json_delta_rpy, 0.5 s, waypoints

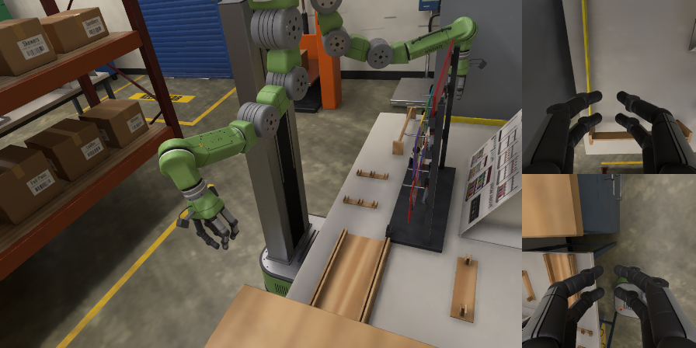R 81 -646 202, 26 0 -97, -97 0 -26, 14, tips 18 -15 147, 18 15 147, -18 15 146, -18 -15 146. L 525 402 152, -1 0 -100, -5 -100 0, 20, tips 19 18 147, 18 -18 147, -18 -18 146, -18 18 147. Base. Camera 591 -1153 863, -47 68 -56, 87 46 -17

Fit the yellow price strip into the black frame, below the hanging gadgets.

{"right": {"position": {"x": -1.7, "y": -0.3, "z": 0.0}, "rotation": {"roll": 0.0, "pitch": -0.1, "yaw": 0.0}, "thumb": {"thumb_x": 0.0, "thumb_y": 0.2, "thumb_z": -0.5}, "index": {"index_x": 0.0, "index_y": 0.5, "index_z": 0.0}, "middle": {"middle_x": 0.0, "middle_y": -0.6, "middle_z": 0.0}, "ring": {"ring_x": 0.0, "ring_y": -0.1, "ring_z": 0.4}}, "left": {"position": {"x": -0.3, "y": 61.8, "z": -59.6}, "rotation": {"roll": 0.0, "pitch": -0.1, "yaw": 0.0}, "thumb": {"thumb_x": 0.0, "thumb_y": 0.3, "thumb_z": -0.2}, "index": {"index_x": 0.0, "index_y": -0.3, "index_z": 0.1}, "middle": {"middle_x": 0.0, "middle_y": -0.3, "middle_z": 0.1}, "ring": {"ring_x": 0.0, "ring_y": 0.3, "ring_z": 0.1}}}
